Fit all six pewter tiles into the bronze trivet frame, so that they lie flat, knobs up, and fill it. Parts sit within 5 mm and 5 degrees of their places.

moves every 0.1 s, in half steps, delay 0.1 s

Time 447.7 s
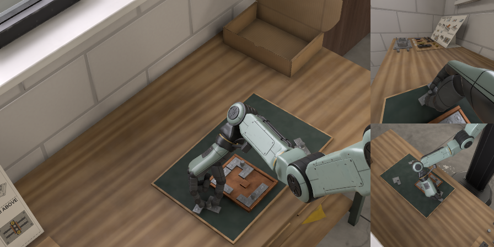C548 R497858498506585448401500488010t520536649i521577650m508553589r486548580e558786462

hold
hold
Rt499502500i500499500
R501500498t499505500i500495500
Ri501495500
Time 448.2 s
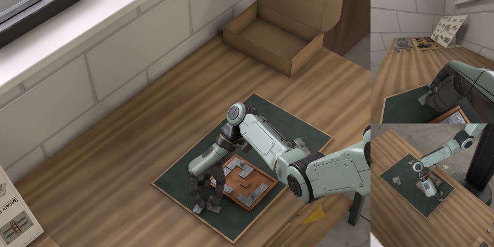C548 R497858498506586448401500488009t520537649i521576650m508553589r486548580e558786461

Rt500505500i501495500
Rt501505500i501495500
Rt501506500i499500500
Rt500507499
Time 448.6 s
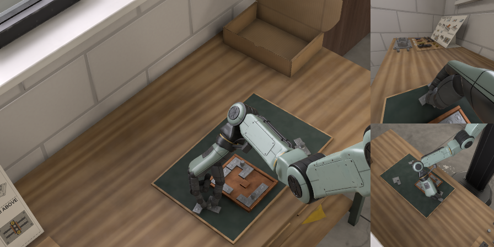C548 R497858498506586449401500488003t519540649i521571651m508553590r486548580e558786461

Rt500508499i500500499
Rt500504499i500497500
Rt501509497i501491498m500500499r500500499
Rt501514495i502485495m500499496r500500496
Rt502518494i503483494
Rm500500496r500500496
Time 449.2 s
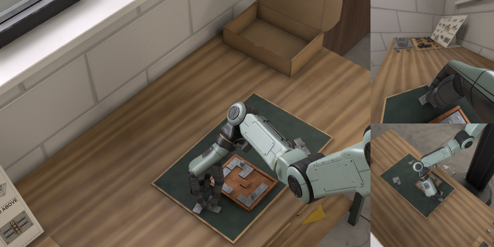C548 R497858498506586449401500488000t519543649i521571650m508553588r486549578e558786461

R501492498500502500500m500500496r500500497
R500482500500506500500m500500496r500500497
R503468503500514500500m500500496r500501497
R509460505500526500500
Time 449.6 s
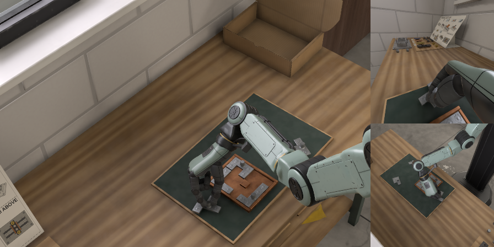C548 R497856498505586449401500490000t519543649i522571650m508552583r486549573e559787459

R514464509499538502500m500500496r500501497
R516474510499546502500
R514486509500550500500m500501497r500501497
R514496509500552500500
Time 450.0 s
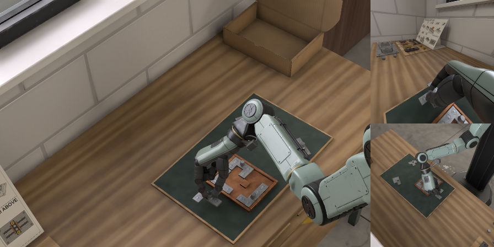C548 R499849500491586449401500517000t519543649i522571650m508553578r486550570e567794449

R514500507499554502500
R516500508500554500500
R517500506500554500500
R513502505500554500500
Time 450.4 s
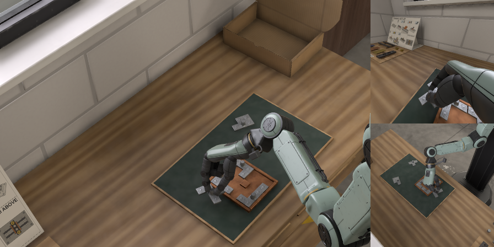C548 R501848502471586457417500555000t519543649i522571650m508554577r486551568e574800433

R513502505500552500500
R513502505500552500500
R513502505500554500500
R514500503501554498500
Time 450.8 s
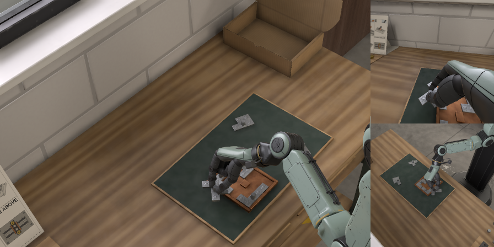C548 R504848504456585471446500584000t519543649i522571650m508554577r486551568e580802417

R513500500503550499500
R510502501503546499500
R510502501500544500500
R508502501500540500500
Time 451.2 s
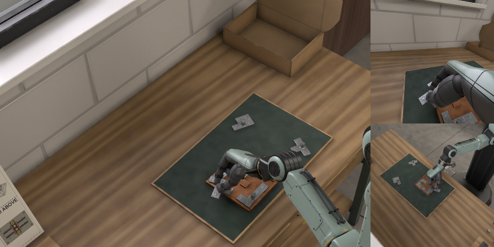C548 R506848505449586490482500598000t519543649i522571650m508554577r486551568e585802406

R508500501503538499500
R509500499501540498500
R506500500500540500500
R506500500500540500500
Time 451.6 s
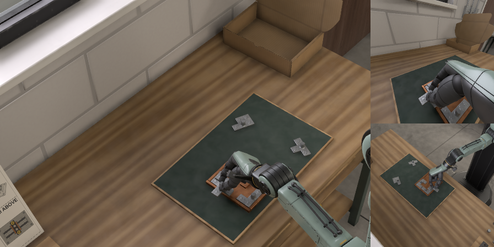C548 R509848506449586506513500599000t519543649i522571650m508554577r486551568e589801402

R508500501500544500500t503516495m500501499r500501499
R510500501500546500500
R509500499501548498500
R509500499499552497500
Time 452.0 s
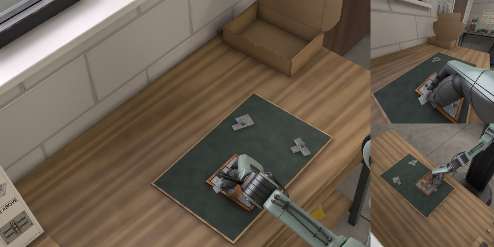C548 R511848507453585523544500590000t519543649i522571650m508554576r486551567e589801405

R510500501498554499500
R508502501498554499500
R509502499498554499500
R509500499499554497500
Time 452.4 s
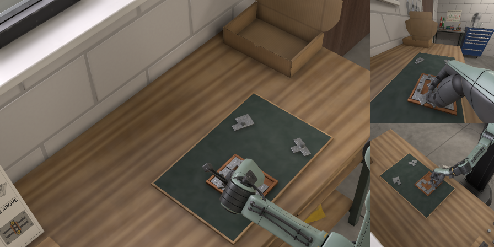C548 R514848508466585540576500565000t520543649i522571650m508555576r486552567e582802412

R508500501499554497500
R508500501496554499500
R508502501496554499500
R510502501496554499500
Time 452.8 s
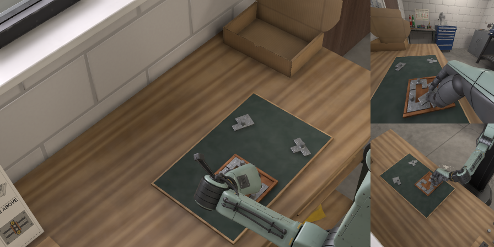C548 R517848508485585551596500529000t520543649i522570650m508555576r486552567e569801420

R510504501498550499500
R508508503498546499500
R506510502496536499500
R504512501496522501500
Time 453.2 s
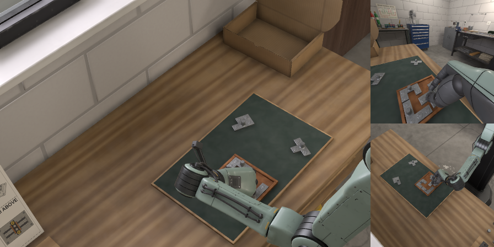C548 R520849509505585553600500491000t520543649i522570650m508555576r486552567e556797429

R502508501498510499500
hold
R501498498
hold
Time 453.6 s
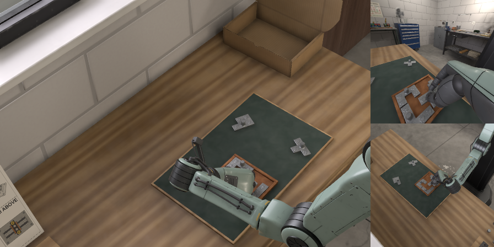C548 R520851509511585551598499480000t520543649i522570650m508555576r486552567e553796432

hold
hold
R500508500496492501500
R503518499493484502500
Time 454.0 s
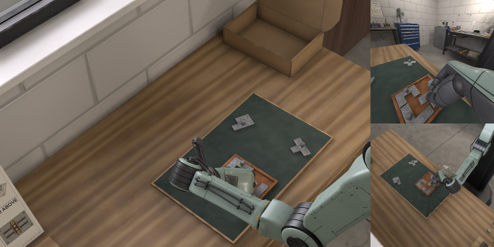C548 R520851509510586551598499481000t520543649i522570650m508555576r486552567e553796432

R503518499495486502500
R500514500497494501500
R500512500
R500512500500498500500
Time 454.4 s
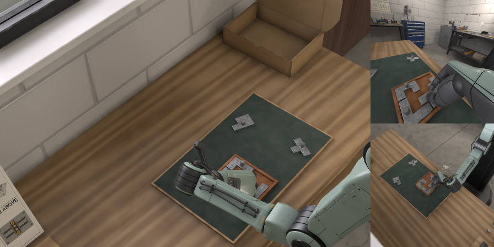C548 R520855509505587548599500489000t520543649i522570650m508555576r486552567e555797431

R501506498
R501502496
R501502498
hold
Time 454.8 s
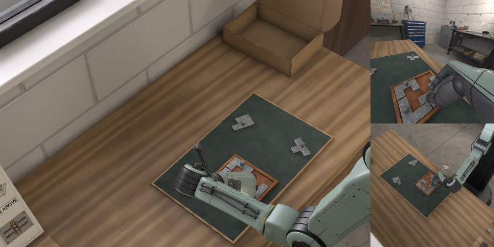C548 R520857508505587548599500490000t520543649i522570650m508555576r486552567e556797431

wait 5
Rt501508498i501492498
Rt500499500i500499500
Ri500501500
R500498500
R500490500t500500499i500501500
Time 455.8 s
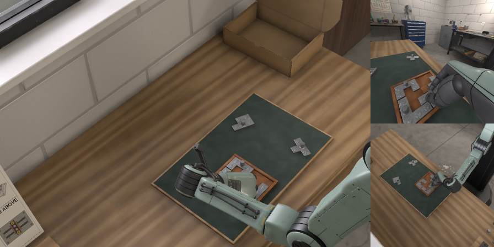C548 R520857508505587548599500490003t520541649i521572651m508555576r486552567e556797431

R503480503t500499500
R517470512t500495500i499505500m500500501r500500501
R534464523t500493500i499506499m500501504r500498506
R556474539503498499500t500495500i499503500m500498508r500497508
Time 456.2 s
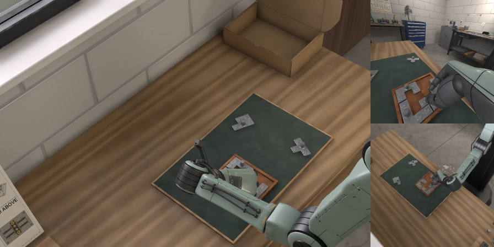C548 R522853510505587548599500490006t519540649i521574651m508555576r486552567e557797430

R573488556504496499500i500501500m499498509r500497508
R582496561504496499500r500499506
R584500562504496499500r500500504
R586502563504496499500m500500503
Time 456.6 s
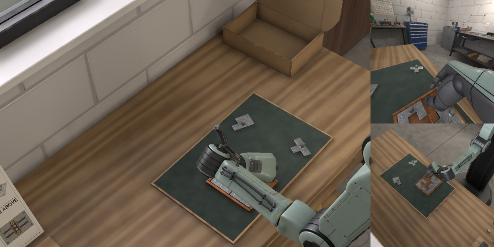C548 R537849521503587550600500492011t519535649i521577650m508553585r486548577e564799430

R583500564504496499500r500500501
R586500563504496499500m500500503r500500501
R584502562505496498500
R579504558505496498500
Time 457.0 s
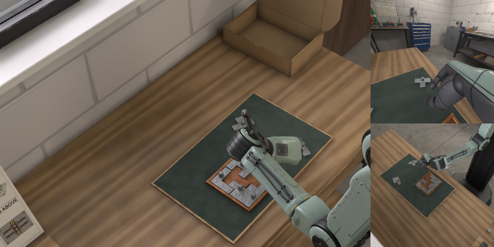C548 R558849537501586552600501496011t519535649i521578650m508552589r486548579e571799431

R569508550
R545512533
R524514517503500499500
R508508507
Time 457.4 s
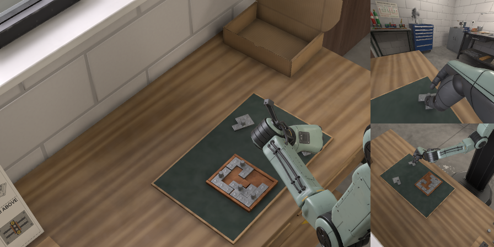C548 R570851546501585553600500498011t519535649i521578650m508552589r486548580e572799434

R501502503502500501500
R500500500
hold
hold
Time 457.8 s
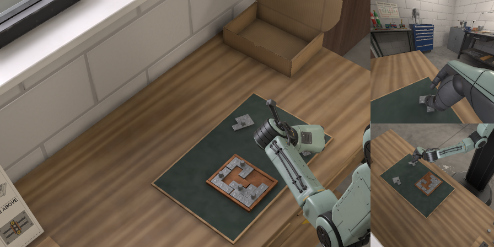C548 R571852547501584554600501498012t519535649i521578650m508552589r486548580e573799434

hold
R500516500
R500532500
R500532500
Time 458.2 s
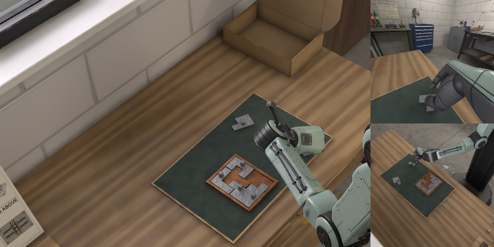C548 R571855546501584554600500498011t519535649i521578650m508552589r486548580e573799434

R499522502
R500510500
hold
hold
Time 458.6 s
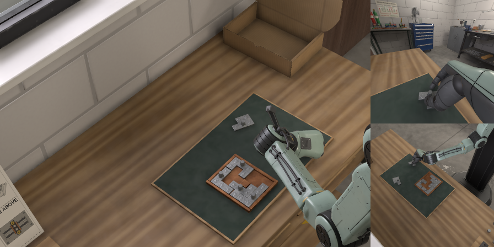C548 R571858547501584554600501498011t521535649i521578650m508552589r486548580e572799435

hold
Rt498500499
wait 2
R500502500
Rt498501500i500498500
Rt498504500i500494500
Rt499503501
Rt499504500i501494500
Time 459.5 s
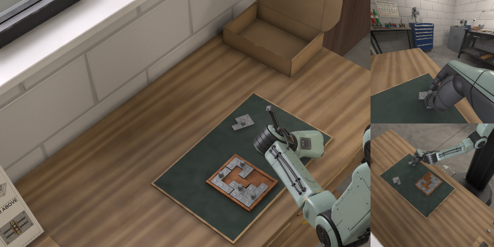C548 R571858547501584554600501498008t520536649i521574650m508552590r486548580e572799435

Rt499505500i501494500
Rt499506500i500499500
Rt499505500
Rt498502499i500496499
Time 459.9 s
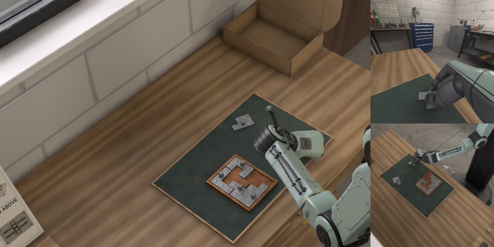C548 R571858547500584554600501498003t521541649i521571651m508553590r486548580e572799434

Rt499506497i502489497m500500499r500500499
Rt500512496i503484495m500500496r500500496
R500500500t500516495i503482494
R498492499501498498500m500500496r500500496
R496482499501496498500t500513496i502486495m500500496r500500497
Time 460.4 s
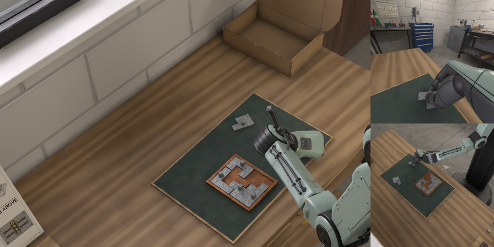C548 R571858547501584554600500498000t520541648i522568651m508553585r486548575e572799434

R492468497500492500500t500508498i501490497m500500496r500500497
R489460494500486500500t501507498i501492497m500500496r500501497
R479462488500474500500t502508498m500500496r500501497
R468472482500462500500t502510498i502490497m500500496r500501497
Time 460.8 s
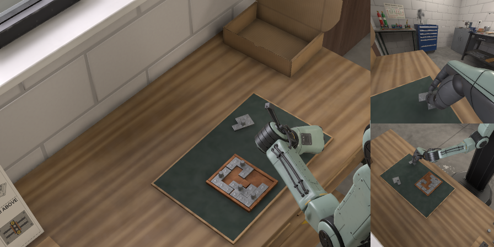C548 R569851546496584553600500507001t519540649i522569650m508553581r486549572e574800431

R462484480500456500500t502512497i502488497m500500497r500501497
R458494481502452501500t502513496i502486496m500501497
R456500480502450501500t502514495i502485494r500501498
R458500481501448503500t503516495i503483494r500502499
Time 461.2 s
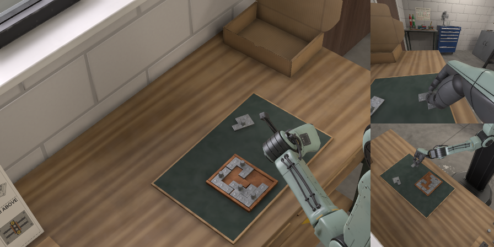C548 R559848541479585549591500541001t519541649i521569651m508554576r486550568e578802420

R458500481499448502500i503484494
R458500481499450502500
R455500482501450503500
R455500484502448501500
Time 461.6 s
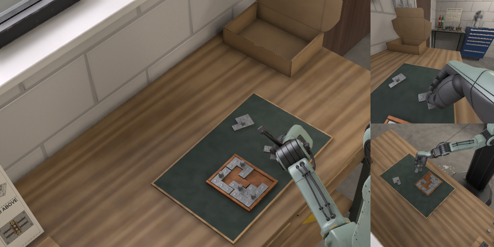C548 R548849536460585534565501576001t520541649i522568651m508554576r486552568e582802410

R457498484502450501500
R459498485499452502500
R457500484499452502500
R456500486499452502500
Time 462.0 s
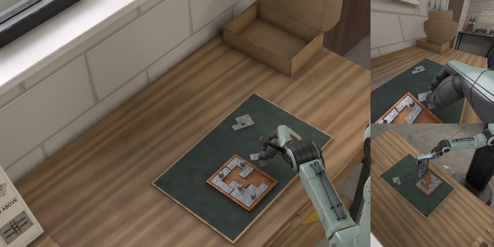C548 R539848532451585519537500593001t520541649i522568651m508554576r486552568e583802408

R454500486499450502500
R452498485499448502500
R452498485499448502500t504516495
R452500485499450502500
